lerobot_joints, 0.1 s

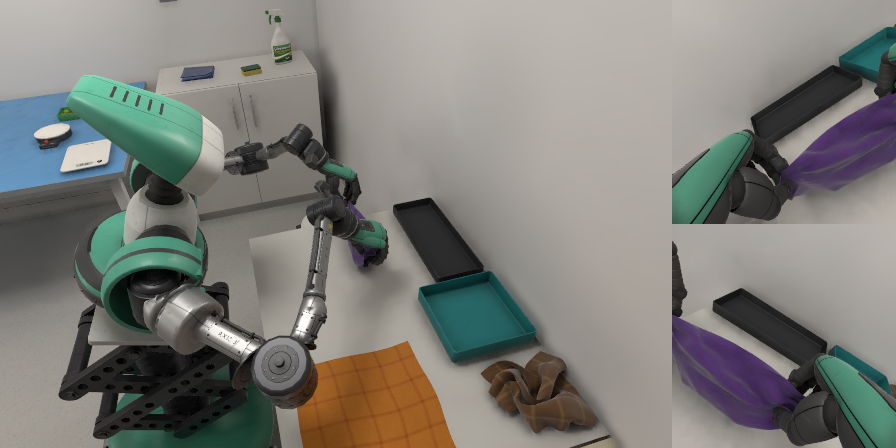R joints 100 51 -69 122 61 -81 68, 553 -89 88, -1 17 -99, 100 6 0, 1, tips 16 42 122, 21 57 125, 4 58 125, -12 53 121, -28 56 109. L joints 81 42 -44 123 53 -96 60, 548 96 106, -1 -18 -98, -100 5 0, 0, tips 16 -46 121, 20 -59 125, 5 -57 124, -12 -53 122, -27 -55 110. Torso joints 88. Base. Camera 333 -831 802, 15 77 -63, 97 -24 -5
{"right_j1.pos": 100.4, "right_j2.pos": 50.8, "right_j3.pos": -68.6, "right_j4.pos": 121.8, "right_j5.pos": 61.1, "right_j6.pos": -81.4, "right_j7.pos": 68.1, "right_grip.pos": 1, "right_thumb_x.pos": 15.9, "right_thumb_y.pos": 41.8, "right_thumb_z.pos": 122.4, "right_index_x.pos": 20.8, "right_index_y.pos": 57.3, "right_index_z.pos": 124.8, "right_middle_x.pos": 3.9, "right_middle_y.pos": 57.5, "right_middle_z.pos": 124.6, "right_ring_x.pos": -12.5, "right_ring_y.pos": 53.1, "right_ring_z.pos": 121.4, "right_little_x.pos": -28.0, "right_little_y.pos": 55.7, "right_little_z.pos": 109.4, "left_j1.pos": 80.7, "left_j2.pos": 42.3, "left_j3.pos": -43.5, "left_j4.pos": 122.6, "left_j5.pos": 53.4, "left_j6.pos": -95.8, "left_j7.pos": 59.5, "left_grip.pos": 0, "left_thumb_x.pos": 16.0, "left_thumb_y.pos": -45.8, "left_thumb_z.pos": 121.0, "left_index_x.pos": 19.8, "left_index_y.pos": -59.4, "left_index_z.pos": 125.3, "left_middle_x.pos": 4.5, "left_middle_y.pos": -57.5, "left_middle_z.pos": 124.3, "left_ring_x.pos": -12.5, "left_ring_y.pos": -53.2, "left_ring_z.pos": 121.9, "left_little_x.pos": -27.2, "left_little_y.pos": -55.2, "left_little_z.pos": 109.6, "t1.pos": 87.9, "forward.pos": 0.0, "left.pos": 0.0, "turn_left.pos": 0.0}

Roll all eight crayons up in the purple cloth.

{"right_j1.pos": 100.7, "right_j2.pos": 50.7, "right_j3.pos": -68.3, "right_j4.pos": 121.6, "right_j5.pos": 61.5, "right_j6.pos": -81.6, "right_j7.pos": 67.8, "right_grip.pos": 0, "right_thumb_x.pos": 16.1, "right_thumb_y.pos": 47.9, "right_thumb_z.pos": 120.3, "right_index_x.pos": 20.4, "right_index_y.pos": 51.3, "right_index_z.pos": 122.8, "right_middle_x.pos": 4.0, "right_middle_y.pos": 56.6, "right_middle_z.pos": 123.8, "right_ring_x.pos": -12.5, "right_ring_y.pos": 53.0, "right_ring_z.pos": 121.4, "right_little_x.pos": -28.0, "right_little_y.pos": 56.4, "right_little_z.pos": 109.4, "left_j1.pos": 81.2, "left_j2.pos": 42.1, "left_j3.pos": -43.3, "left_j4.pos": 122.4, "left_j5.pos": 53.8, "left_j6.pos": -96.3, "left_j7.pos": 59.5, "left_grip.pos": 0, "left_thumb_x.pos": 17.7, "left_thumb_y.pos": -62.6, "left_thumb_z.pos": 112.8, "left_index_x.pos": 20.0, "left_index_y.pos": -44.0, "left_index_z.pos": 119.0, "left_middle_x.pos": 4.2, "left_middle_y.pos": -52.2, "left_middle_z.pos": 122.2, "left_ring_x.pos": -12.5, "left_ring_y.pos": -53.1, "left_ring_z.pos": 122.0, "left_little_x.pos": -27.2, "left_little_y.pos": -55.2, "left_little_z.pos": 109.6, "t1.pos": 87.9, "forward.pos": 0.2, "left.pos": 0.0, "turn_left.pos": 0.0}
